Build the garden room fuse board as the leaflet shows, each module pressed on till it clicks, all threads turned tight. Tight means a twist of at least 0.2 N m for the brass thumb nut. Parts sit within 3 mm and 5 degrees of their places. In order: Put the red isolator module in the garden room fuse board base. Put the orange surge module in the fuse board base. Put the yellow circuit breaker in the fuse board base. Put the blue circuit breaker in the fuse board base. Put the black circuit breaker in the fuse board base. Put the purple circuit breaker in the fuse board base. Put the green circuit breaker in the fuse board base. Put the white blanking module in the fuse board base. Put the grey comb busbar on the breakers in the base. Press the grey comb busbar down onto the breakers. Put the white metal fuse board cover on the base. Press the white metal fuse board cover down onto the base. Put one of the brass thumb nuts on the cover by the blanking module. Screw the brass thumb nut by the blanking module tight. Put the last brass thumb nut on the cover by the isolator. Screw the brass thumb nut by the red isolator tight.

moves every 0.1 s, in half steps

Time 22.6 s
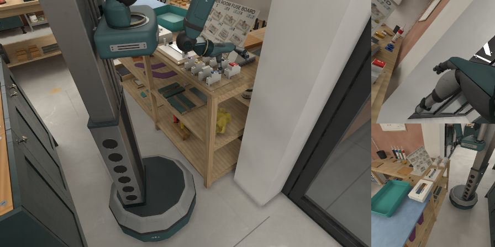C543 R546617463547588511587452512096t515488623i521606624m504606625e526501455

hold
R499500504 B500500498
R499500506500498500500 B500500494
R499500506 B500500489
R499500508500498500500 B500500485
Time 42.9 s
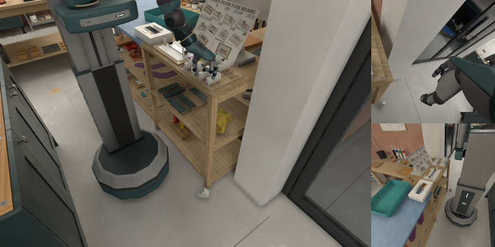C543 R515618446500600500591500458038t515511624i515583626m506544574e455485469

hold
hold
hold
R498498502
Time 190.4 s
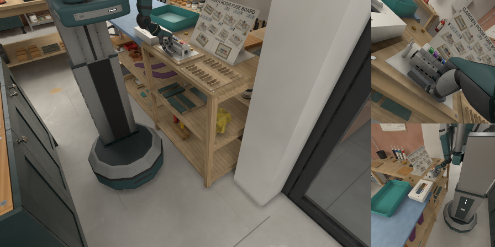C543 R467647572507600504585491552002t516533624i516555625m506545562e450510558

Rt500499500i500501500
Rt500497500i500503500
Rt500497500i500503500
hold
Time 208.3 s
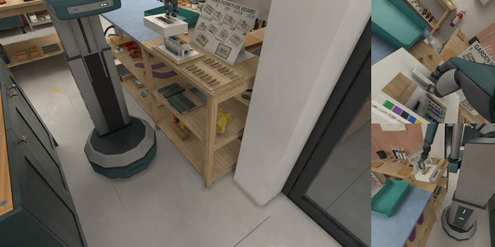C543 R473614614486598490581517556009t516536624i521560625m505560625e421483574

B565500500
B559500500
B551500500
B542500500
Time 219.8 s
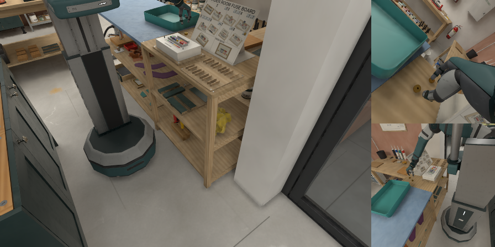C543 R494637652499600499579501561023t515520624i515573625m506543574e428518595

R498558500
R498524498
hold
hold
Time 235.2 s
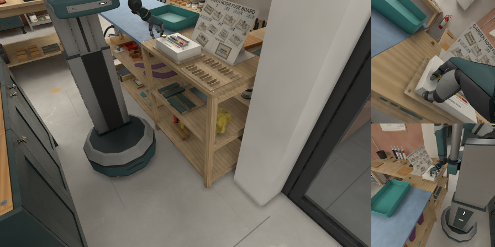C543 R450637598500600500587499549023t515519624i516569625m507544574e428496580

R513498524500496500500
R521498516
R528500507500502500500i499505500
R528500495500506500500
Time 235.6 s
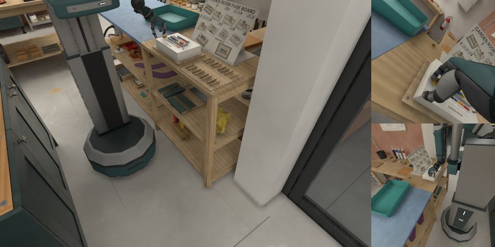C543 R454637601500600500586500550024t515519624i516572625m507544574e427496581

R526500485500508500500
R518500474500508500500i498503500
R508500468500508500500
R494500467500506500500i499498500
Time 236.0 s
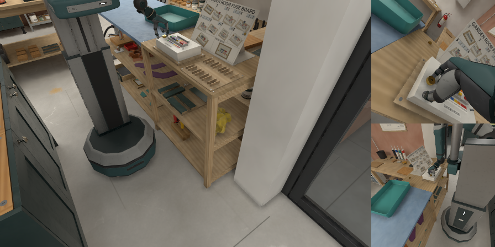C543 R458637598500600500589500546028t515519624i515579625m507544574e429496578

R484500470500504500500i500495500
R474500480i500493500
R470502489500498500500i501492500
R468502502500496500500i502490500
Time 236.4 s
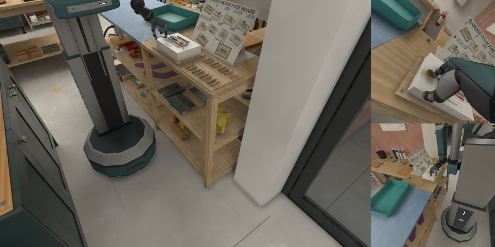C543 R455637593501600501590499545029t515519624i513581626m507544574e429496577

R468502514500492500500i503488499
R475502531498490500500i503489499
R485502541498488500500i503493499
R502500534i500501500
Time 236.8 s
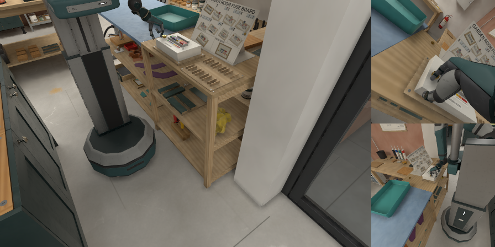C543 R450637598501600500587499549023t515519624i516569625m507543574e428497580

R513500524i499504501
R521498516i499505501
R524498508500502500500
R528498497500504500500i499504500
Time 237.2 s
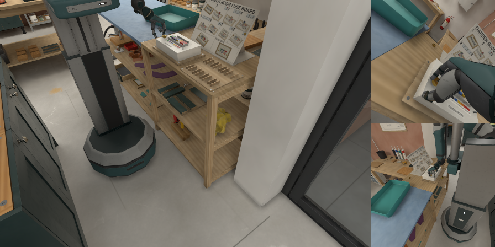C543 R454637601500600500586500550024t515519624i516571625m507544574e427496581

R526500485500506500500i499505500
R517500472500508500500
R508500466500508500500i499501500
R494500467500508500500i499498500
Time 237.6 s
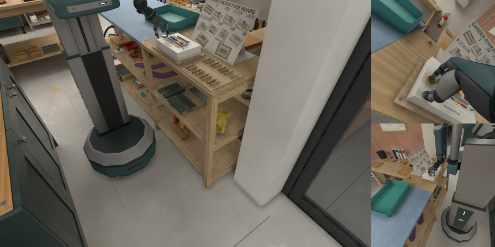C543 R458637598500600500589500546028t515519624i515580626m507544574e429496578

R484502470
R476502478i500493499
R470500489500498500500i501491499
R468500502500496500500i502490499
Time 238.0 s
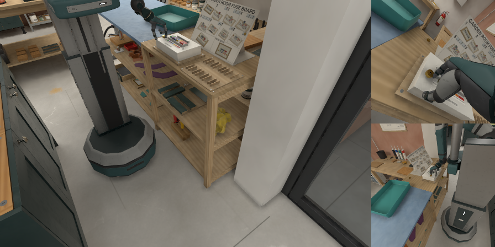C543 R454637594500600501590499545028t515519624i513580625m507544574e429496577

R470500514500492500500i502490499
R475502531498490500500i503490500
R485502541498488500500
R502500534500492500500i501501501
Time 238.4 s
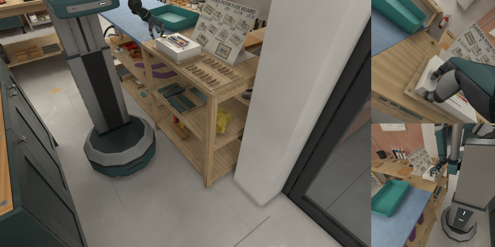C543 R450637598501600500587500549023t515519624i516570625m507544574e428497580

R513500524i500503500
R521498514i499504500
R524500508500502500500
R528500497500504500500i499504501
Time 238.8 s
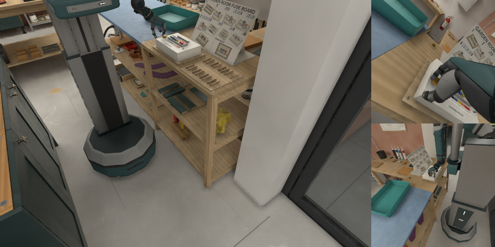C543 R454637601500600500586500550023t515519624i516571625m507544574e427497581

R526500485500506500500i499505501
R518500485
Ri498501500
R501500494500502500500
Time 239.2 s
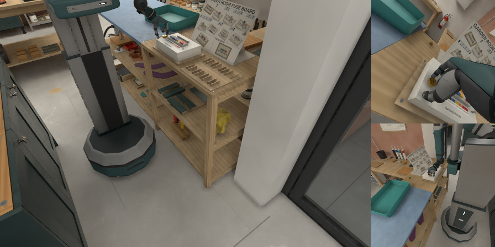C543 R458637600500600500588500548027t515519624i516577626m507544574e428497580

hold
Ri499498499
Ri500497499
R499500492500502500500i500496499
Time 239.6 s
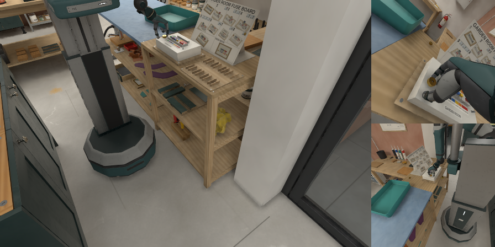C543 R458637600500600500588500548027t515519624i514578625m507544574e429497579

R500498488
R499498484500504500500i500495499
R499500482i500494500
R497500484500504500500i501493500
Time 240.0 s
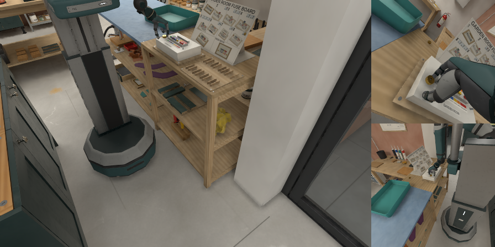C543 R458637597501600500589499546027t515519624i514578625m507544574e429497578

R493500485i501492500
R491500485
R489502486i501491499
R487502486500502500500i501490499
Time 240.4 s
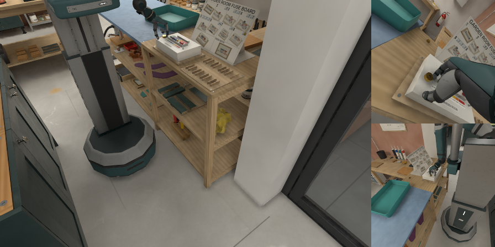C543 R458637595501600500589499545027t515519624i514578626m507544574e430497577

R486500488i502489499
R484500493
R483500495i502488498
R500500500
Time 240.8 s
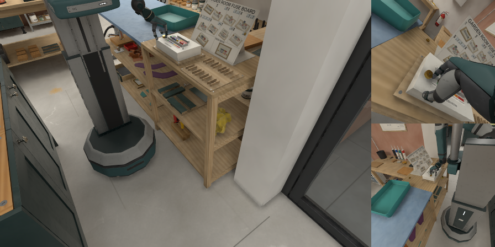C543 R456637594501600501590499544027t515519624i514578626m507544574e430497577

Ri503487498
Ri503489498
Ri502492499
hold
hold
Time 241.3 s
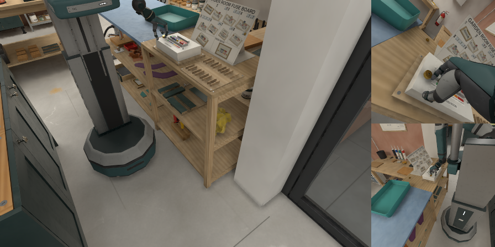C543 R457637594501600501590499544024t515519624i515571625m507544574e430497576

R494488499498500502500i502494500
R496478501i502495500
R509480527498494502500
R521494551498490500500t500505500i499500500
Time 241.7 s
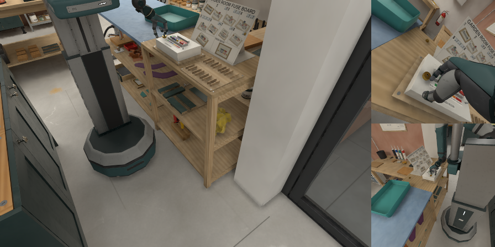C543 R457634595500600500589501545021t515519624i517566625m507544574e428494576

R520512543500492500500t501505500i499498500
R508524519i498503500
R498518502t501506499i500497499m500500499
Rt500501500i499504500m499500500
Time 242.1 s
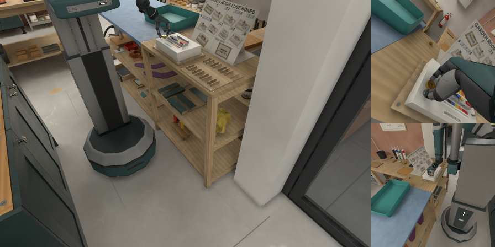C543 R460638601499600500588501548017t515524624i516567625m507544574e429497579

hold
Ri499504501m500500501
Rt500504501i500498501
Rt500504500
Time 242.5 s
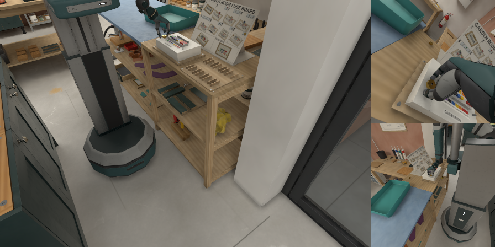C543 R460638601500600500588501548017t515525624i515570626m506543574e429497580

Rt500505500i500495500
Rt500506500i500494500
Ri500498500
hold
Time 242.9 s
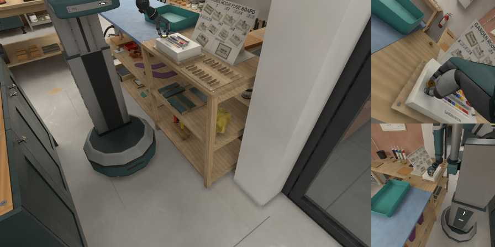C543 R460638601500600500588501548010t516530625i515567626m506543574e429497580

Rt500503499i501494499
Rt500508497i501487497m500500497
Rt501513495i503481494
Rt501515495i503481494m500500497
R500500498t501515495m500500497
Rm500500497
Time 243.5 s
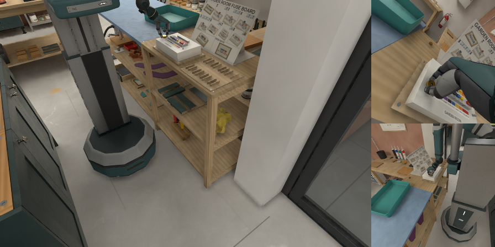C543 R460638601500600500588500548007t516532624i516564626m506544571e429497580

Rm500500497
Rm500500497
hold
Rm500500497
hold
Rm500500497
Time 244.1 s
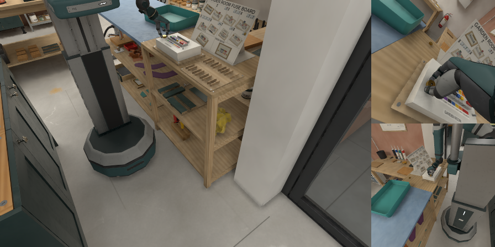C543 R460638601500600500588500548007t516532624i516564626m507544566e429497580

hold
hold
Rm500501498
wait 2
Rt501508498i501492498m500499502
Rt500496500i500504500m500499503
Rt498495500i501505500m500499504
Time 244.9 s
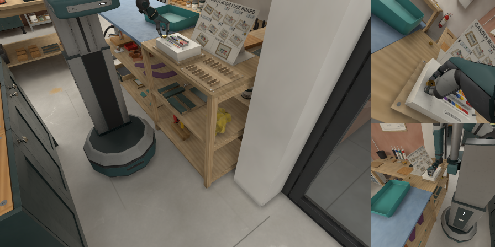C543 R460638601500600500588500548008t517532624i516565626m507544563e429497580

Rt493497500i506503500m500500503
Rt488501500i511498500m500500503
Rt486506500i513494500
Rt490508500i509492500m500500502
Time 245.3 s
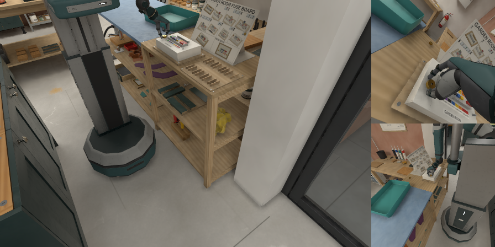C543 R460638601500600500588501548010t506530624i527566626m507544568e429497579

Rt499510500i502490499
Rt509514498i495486497
Rt513517497i492484495m500500501
Rt515512498i494490496
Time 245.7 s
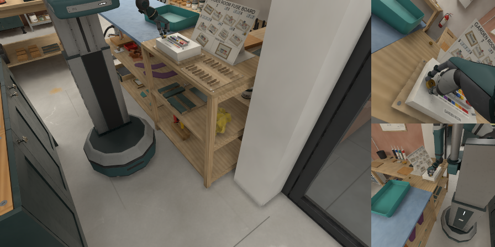C543 R460638601499600500588501548000t503536625i528557625m507544569e429497579

hold
Rt514512497i494490496m500500501
Rt513513495i494490495
Rt513514494i493490495
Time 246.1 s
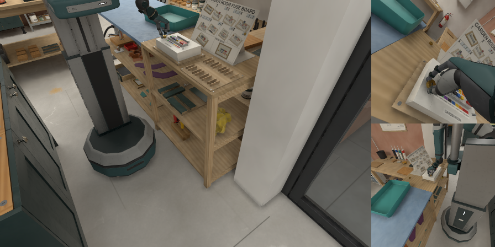C543 R459638601499600500588501548002t507534625i525558625m507544570e429497580

Rt513515494i494489495
Rt513516494
Ri496488495
Rt512518494
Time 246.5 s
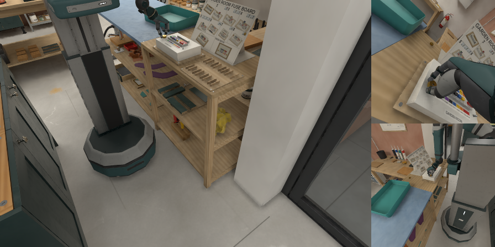C543 R459638602499600500587501549001t516535624i520559625m507544570e428497580

Rt501496500i495506501
R506498489t498490501i497510501
Rt496486502
Rt492491501i503506500
